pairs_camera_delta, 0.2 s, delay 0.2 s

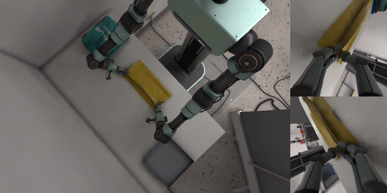R -118 -159 1313, 77 18 61, -62 -1 79, 0, tips 0 -2 144, 12 7 147, -12 3 148. L 82 53 1291, -5 -71 70, -3 -70 -72, 0, tips 0 4 144, 12 -1 147, -12 0 147. Base. Camera 1322, 0 -10 -99

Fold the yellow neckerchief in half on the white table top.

R: position x=-2 y=+1 z=+0 rotation rx=+5.5 ry=+1.5 rz=+4.5 thumb thumb_x=+0 thumb_y=+26 thumb_z=-18 index index_x=+0 index_y=-24 index_z=-14 middle middle_x=+0 middle_y=-24 middle_z=-15 | L: position x=+0 y=+1 z=-1 rotation rx=-0.1 ry=+4.9 rz=-5.1 thumb thumb_x=+0 thumb_y=-26 thumb_z=-17 index index_x=+0 index_y=+23 index_z=-14 middle middle_x=+0 middle_y=+22 middle_z=-13
